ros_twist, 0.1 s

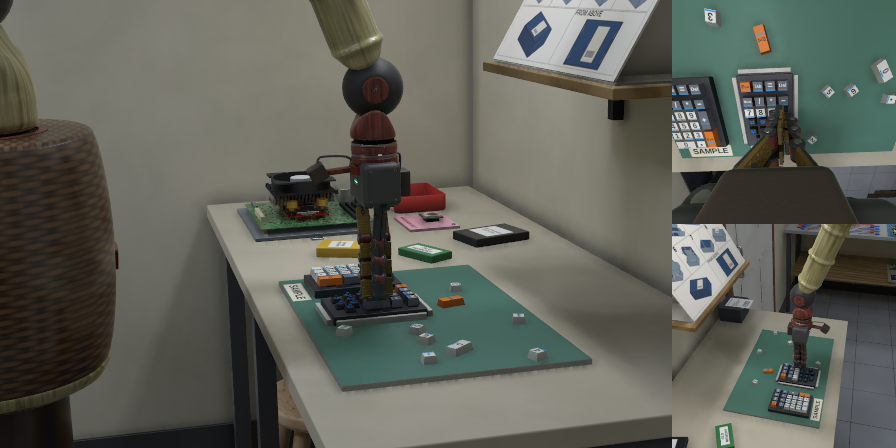R 554 -109 57, 0 0 -100, -5 -100 0, 0. Base. Camera 131 -1502 483, 25 94 -23, 96 -26 -3

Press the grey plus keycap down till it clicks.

twist: {linear: {x: 0.002, y: 0.001, z: -0.048}, angular: {x: 0.00, y: 0.00, z: 0.00}}
gripper: {position: 0.000}
cmd_vel: {linear: {x: 0.000, y: 0.000}, angular: {z: 0.00}}
